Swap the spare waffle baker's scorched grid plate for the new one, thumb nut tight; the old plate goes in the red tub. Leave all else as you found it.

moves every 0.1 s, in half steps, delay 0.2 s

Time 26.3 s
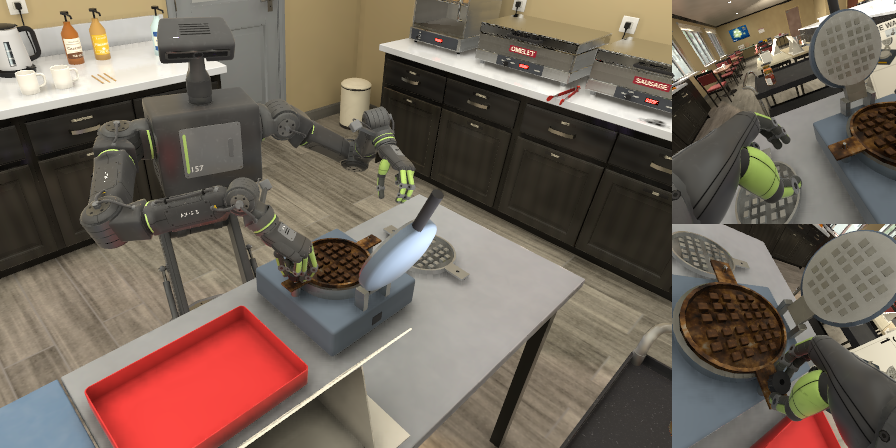C535 R482685460500600500599500483027t515526624i524570625m507566626r490540566l479539559e384655461 L541672527490590457431525568048t515484624i524422625m506422625r490460566l479461560e522689618

R498498502500494500500t501513496
R498498500500462500500t501510497r500500497l501501498
R498498500500430500500r500500497l501501498
R496496500500432500500t500511498l500501498
R496494500500450500500t500513497i499493499m500493498r500500497l500500498
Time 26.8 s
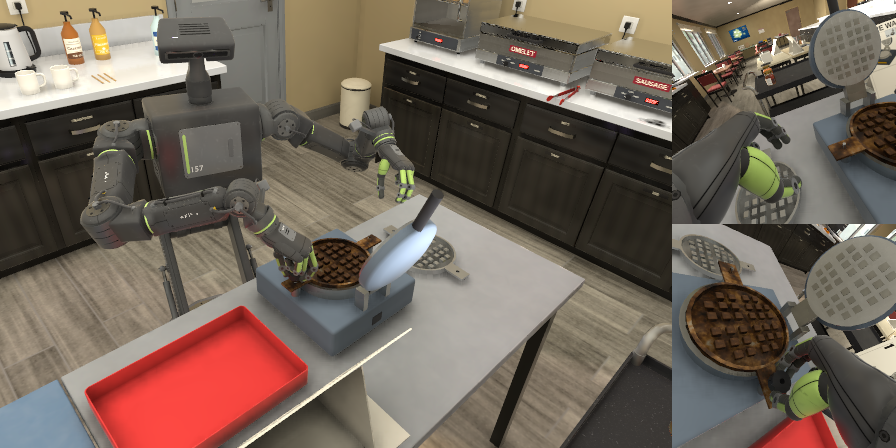C535 R482685460500600500600500495023t516528624i523568625m506566625r490540562l479540556e385655461 L541672527490590457431525568048t515484624i524422625m506422625r490460566l479461560e522689618

R496492500500462500500t501515496i499492498m500492497l500500498
R496492502500464500500r500501497l500501498
R496492500498462500500t501513496i499493498m500493497l500501498
R498494500498466500500t500510497i500494498m500494498
R496494502500480500500r499501499
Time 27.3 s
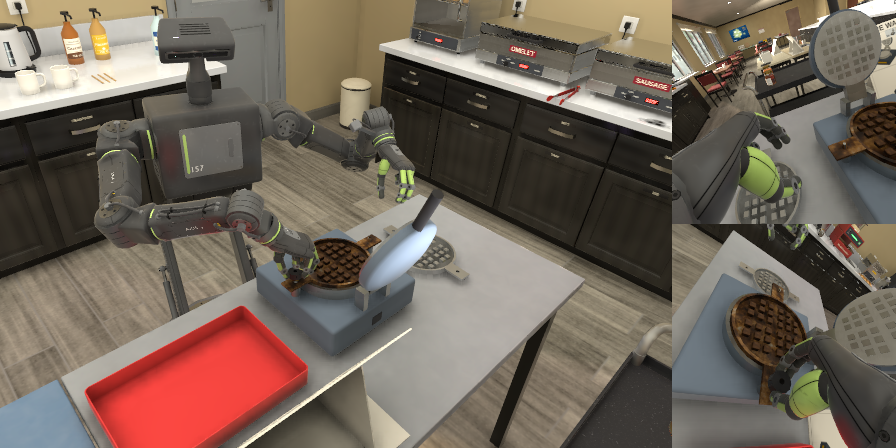C535 R482684460500600500591500542023t515529624i523567625m506566625r490541558l479541553e391656464 L541672527490590457431525568048t515484624i524422625m506422625r490460566l479461560e522689618

R496494502500492500500
R496496500i499495499r499501499
hold
R496494502500502500500t502511497r500501499
R494478506500508500500t502513497i499493499m500493498
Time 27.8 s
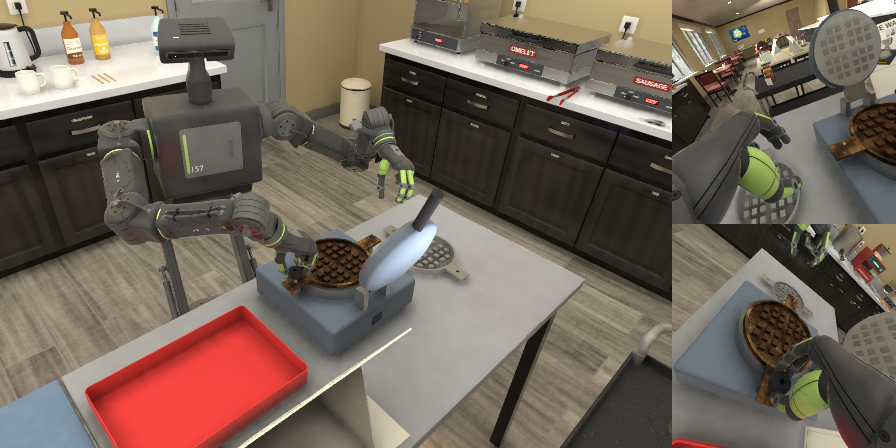C535 R482683460500600500582500557023t514528624i524567625m506566625r490542556l478541551e395655465 L541672527490590457431525568048t515484624i524422625m506422625r490460566l479461560e522689618

R489462509500518500500t502511497i499494499
R483470521500536500500t501510498m500494498e459488483
R478488531500552500500
R476498535500558498500t501511497
R476500535502560498500t501514496i499494498
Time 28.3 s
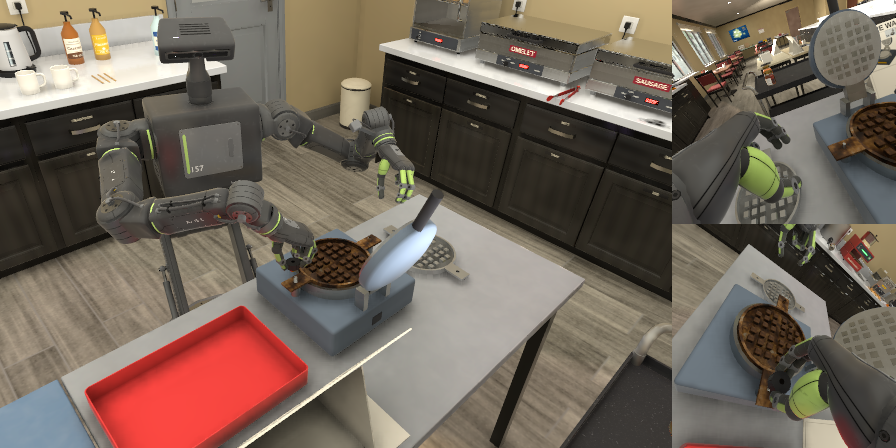C535 R480678463500600500592501539024t515528624i523567625m506565625r490543556l478541551e387653462 L541672527490590457431525568048t515484624i524422625m506422625r490460566l479461560e521689618

R476502535502560500500t501515496i499493498m500493497
R476500535502560500500t501516496i499492498m500492497
R476500535500560500500
R476500535500560500500
R476502535502562500500
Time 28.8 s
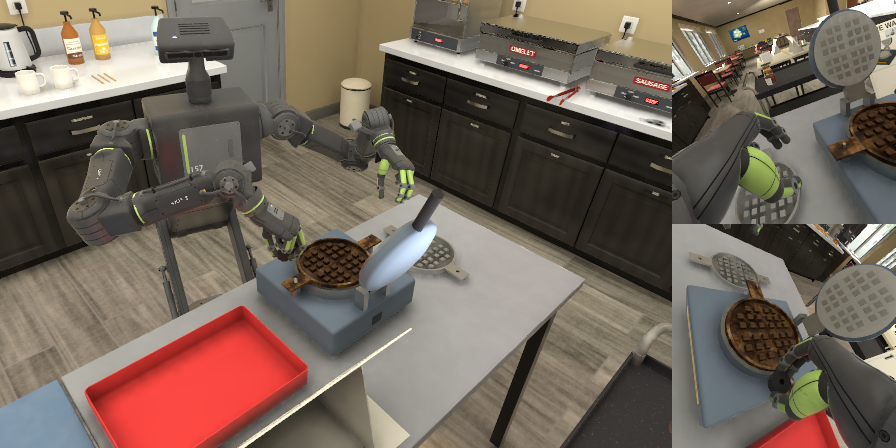C535 R474678471500600500600500490023t515528624i523567625m506565625r490543556l478541551e378652460 L541672527490590457431525568048t515484624i524422625m506422625r490460566l479461560e521689618

R476508535502562500500e522484503
R476520535500560500500
R478534531500554500500
R485554519500534500500
R493568510502514500500
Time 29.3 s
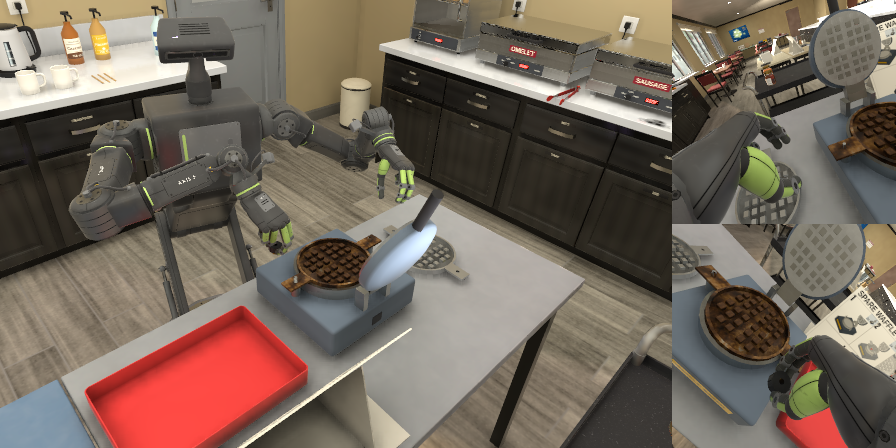C535 R468681480500600500579500438023t515528624i523567625m506565625r490543556l478541551e382649460 L541672527490590457431525568048t515484624i524422625m506422625r490460566l479461560e522689618

R496556504t500513496i499493498m500494498
R498532500500502500500t500508498i500496499m500496499
R498514500t500503500i500499500m500499500
R498504502t500499500i500501500m500501500
Rt501497500i500503500m500503500
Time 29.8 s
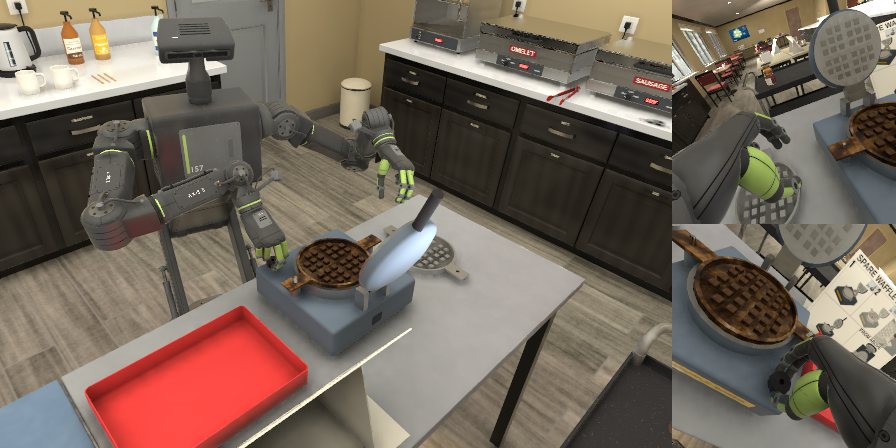C535 R467695482500600500567500426023t515528624i523567625m506565625r490543556l478541551e384657461 L541672527490590457431525568048t515484624i524422625m506422625r490460566l479461560e522689618

Rt501496500i500505500m500505500
Rt500488500i500512500m500513500r500500503l500499502
Rt500490500i500508500m500510500r500499504l500498505
Rt500494500i500504500r500498507l500499504
Rr500499504
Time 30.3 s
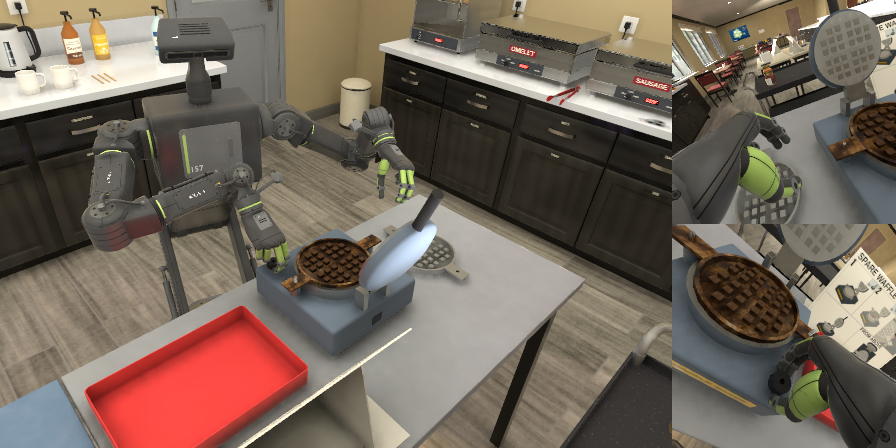C535 R467696482500600500567500426037t515522625i524574625m506573626r490543557l478541552e384657461 L541672527490590457431525568048t515484624i524422625m506422625r490460566l479461560e522689618

Rr500501503l501500502
R496496502r500500502
Rr500500502l500500502
Rl500500502
Rr500500501
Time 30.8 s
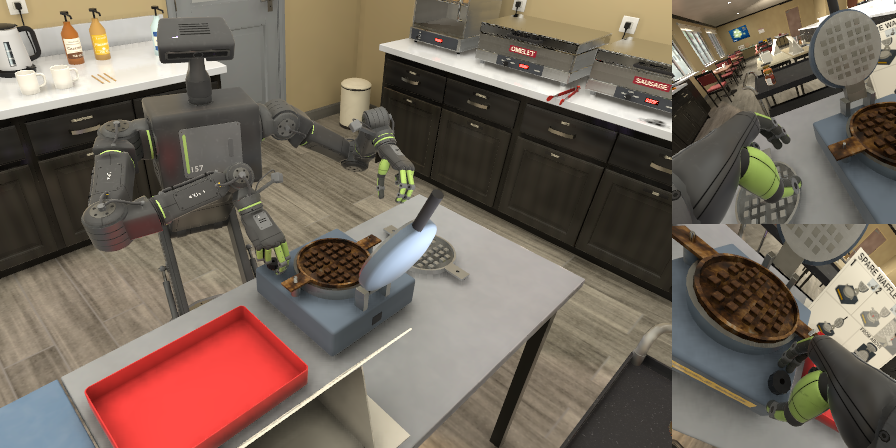C535 R467696483500600500567500426048t515515625i524578625m506579626r490541563l479540557e384657461 L541672527490590457431525568048t515484624i524422625m506422625r490460566l479461560e522689618

Rr500499501
R498478500l501499501 L491502485502500502500
R498442500r500499501e508464499 L478510461508502506500
R507428486496500506500e516446499 L471516444511502509500
R524442463487500513500 L470518438513502509500
R541466446483500519500 L468520438513502509500e544438467
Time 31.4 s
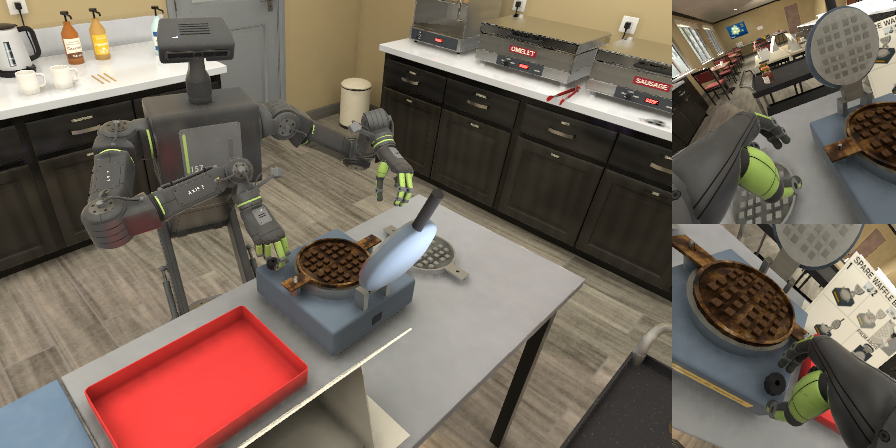C535 R467690482500600500567500426048t515515625i524578625m506579626r490540566l479539560e384654461 L539673523488591459431522569048t515484624i524422625m506422625r490460566l479461560e524686617

R550486437481500521500 L470520438513502511500e539452452
R552496431477500523500 L470520440513502511500e528482434
R552498431477498523500 L470518440511502511500
R539498446481498517500 L473514450509504509500
R516496473490500507500 L484504475
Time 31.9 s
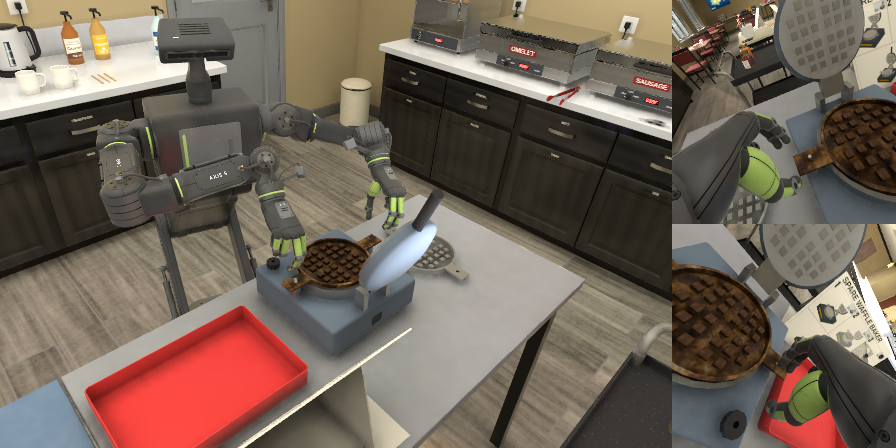C535 R477682468483597485567500426048t515515625i524578625m506579626r490540566l479539560e397643465 L531680507479594472431506572048t515484624i524422625m506422625r490460566l479461560e535673606

R500498496
L494496504
hold
hold
hold
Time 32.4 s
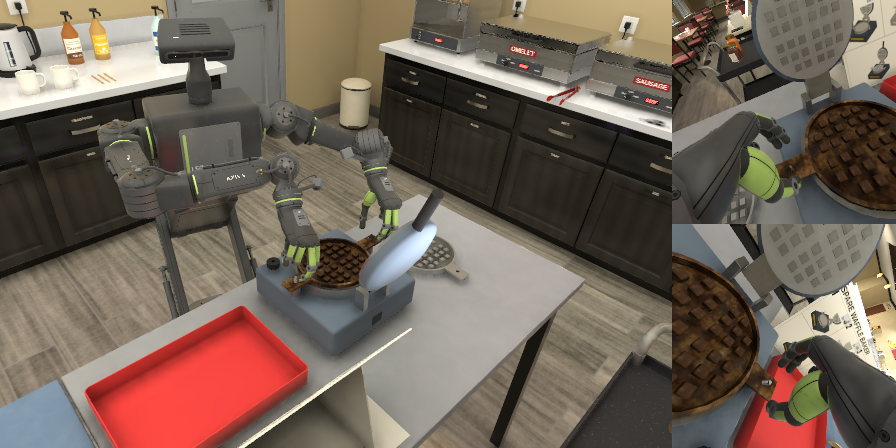C535 R482682460475594477567500426048t515515625i524578625m506579626r490540566l479539560e403640469 L527682501475594477432500574048t515484624i524422625m506422625r490460566l479461560e536675596

R498500498 L498498498
R498500500 L498498500
hold
hold
hold
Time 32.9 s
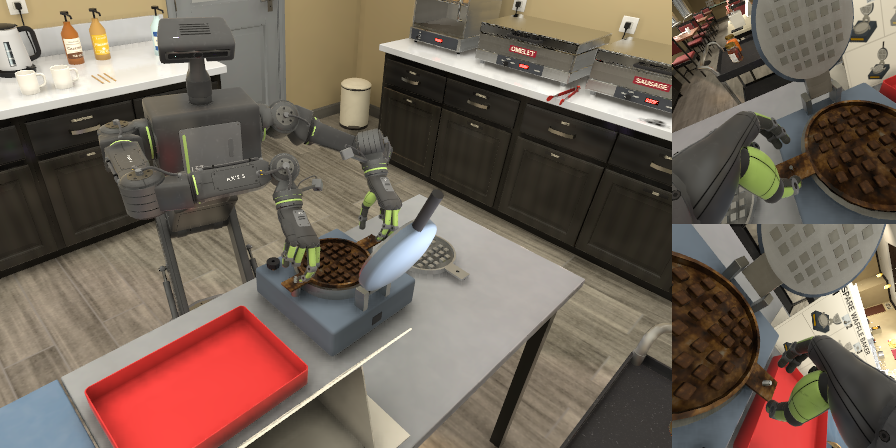C535 R482682460475594477567500426048t515515625i524578625m506579626r490540566l479539560e403641468 L528682501475594477432500574048t515484624i524422625m506422625r490460566l479461560e536676596

R500520500 L496518506
R502540500t500501500m500499500 L496540508498498498500t500499500
R500542502t500505499i500498500m500497499r500500499l500500499 L496542508t500495500i500502500m500502500r500500499l500500499
R498532502t500502500i500497500m500497500r500501500l500501500 L496532504t500498500m500503500r501500500l500500499
R498516500t500504500m500498500 L498516502t500496500i500502500
Rt500499500i500499500m500501500r500500501 Lt500501500r500500501l500500501
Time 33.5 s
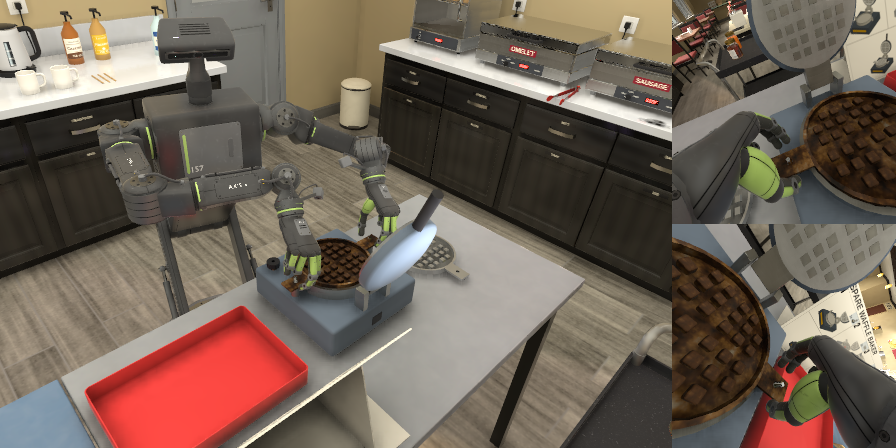C535 R483689460475594477567500426046t515517624i524578625m506577625r490540566l479539559e404645469 L527689502475594476432501573046t515483624i524423625m506422625r490460566l479461560e534677600

Rm501500500
Rt500505500i500494500m500494500l500499500 Lt500495500i500505500m500506500
Rt500501500i500499500m500499500 Lt500499500i500501500m500501500
Rt500506499i500497499m500498499r500500498l500500499 Lt500494499i500502500m500503499r500500498l501500499
Rt500499500i500495500m500495500r500500499l501500500 Lt500496500i500504500m500505500r500500499l501500500
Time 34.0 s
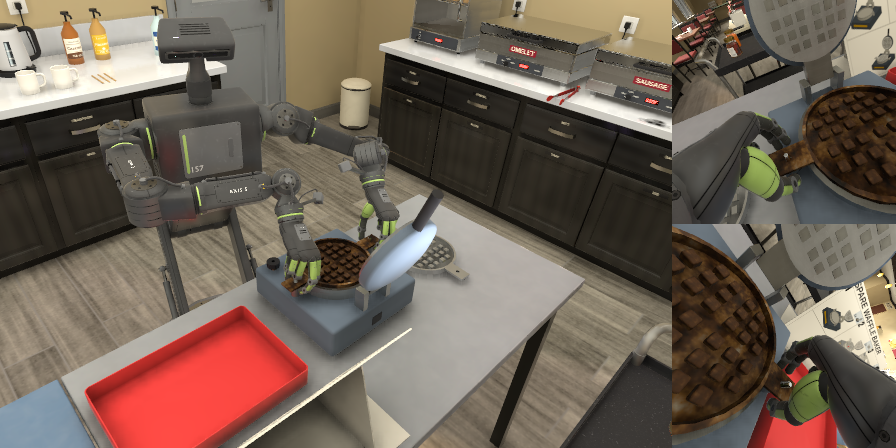C535 R483691460475594477567500426040t515519624i524574625m507575625r490540567l479539560e404646469 L527691502475594476432501573040t515481624i524426625m506426625r490460566l478461560e534678601

Ri500496500m500496500 Lt499500500m500505500
Ri500496500m500496500r500500501 Lt500502500i500504500m500499500r500500501
R496498502t500504500i500500499m500500499 L496498500t500496499i500500499m500500499
Rt500508499i500498499m500498499r500500498l500500498 Lt500491499i500502500m500503499r500499498l500500498
Rt500512498i499496499m500496499r500500497 Lt501488498i499504499m500505499r500500497
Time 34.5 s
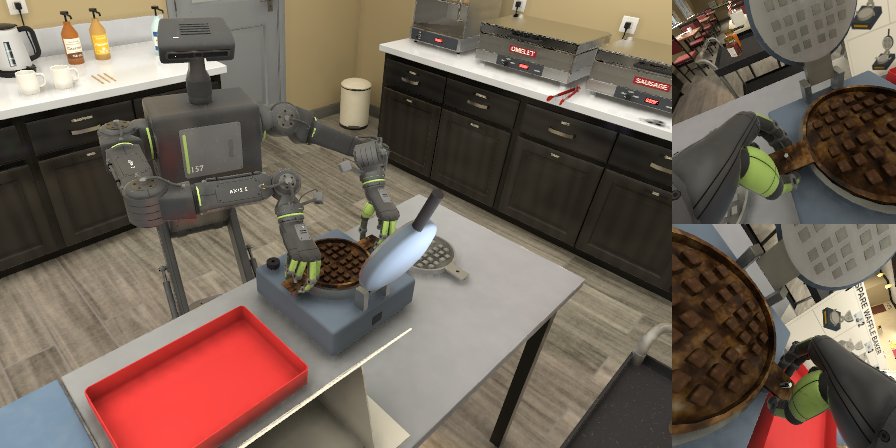C535 R483691460475594477567500426035t515520624i524569625m506570625r490540566l479539560e404646469 L527691502476594476432501573034t515479624i524430625m506430625r490460566l479461560e534678601

Rr500500497l501500497 Li499506499r500500497l501500497
Ri499494499m500494498r500500497 Lt501489498i499507498m500506498r500500497l501500497
R498494500t501510498m500493498r500500497l501500497 L498494500r500500497
R498488500r500500497 L498488500i500506499r500500497l500500498
R498482500m499494499r500500497l500500498e504486502 L498480502r500500497l500500498
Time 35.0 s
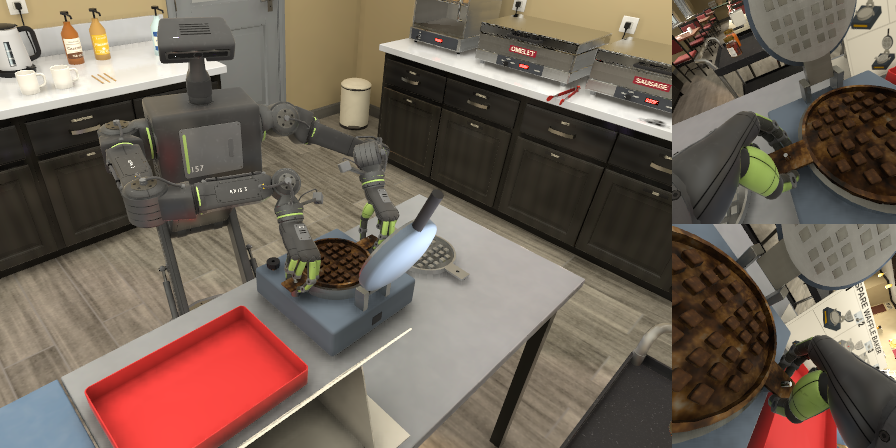C535 R483691460475594477567500426032t515523624i523569625m507570625r490540563l480539557e403646469 L527691502475594476432501573031t515476624i523430625m506431625r490460563l479461557e534678601

R498474502r500500497l500500498e502480502 L496474502
R496466502 L496466502r500499497l500499498
R496458502 L496458502
R498450502t500511498m500495498r499501499l500501499 L498448502
R498452502 L498452500r499499499l500499499
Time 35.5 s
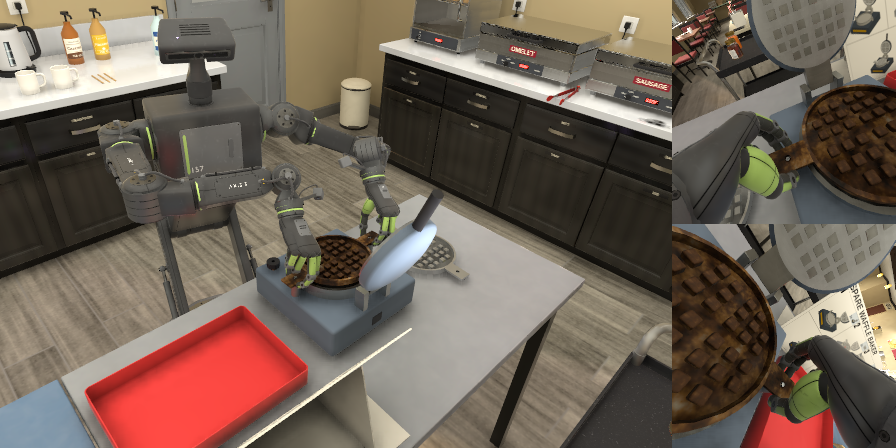C535 R483687460475594477568500426031t516522624i523569625m506569625r491540558l479539553e403643469 L527687502475594476432501573031t515477624i524430625m506431625r491460558l479460553e535677599

R498470502 L498470500
R498486502r500501499l500501499 L498488502
Lr500498499l500499499
hold
Rr500502499l500501499
